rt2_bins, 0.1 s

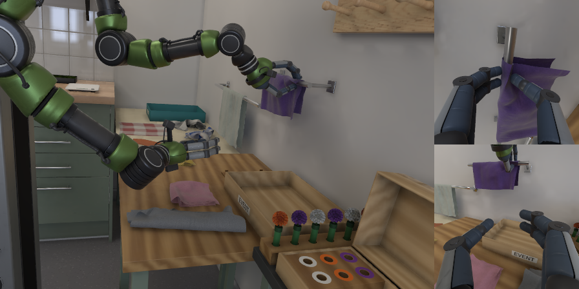R 407 -52 196, 91 39 12, 37 -91 17, 44, tips 0 -31 145, 12 30 147, -12 30 147. L 678 47 371, 99 6 -14, -14 -1 -99, 13, tips 0 15 144, 12 -15 145, -12 -15 145. Camera 199 -919 455, 25 93 -28, 97 -23 10

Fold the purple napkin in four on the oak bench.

0 128 128 128 128 128 128 166 128 128 128 128 128 128 128 128 128 127 128 128 128 128 128 254 128 128 128 128 128 128 128 128 128
